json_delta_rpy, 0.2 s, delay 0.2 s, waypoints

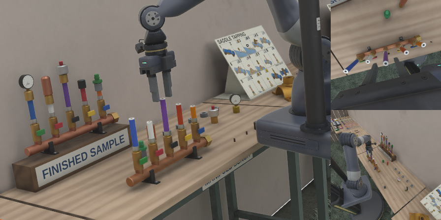R 283 404 228, -1 0 -100, 25 -97 0, 48. Base. Camera -971 1297 562, 79 -57 -24, -60 -79 -13

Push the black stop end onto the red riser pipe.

{"arm": {"position": {"x": 1.7, "y": -13.5, "z": 19.7}, "rotation": {"roll": 0.2, "pitch": -0.3, "yaw": 0.2}}, "base": {"forward": -0.1, "left": 0.0, "turn_left": 0.0}}
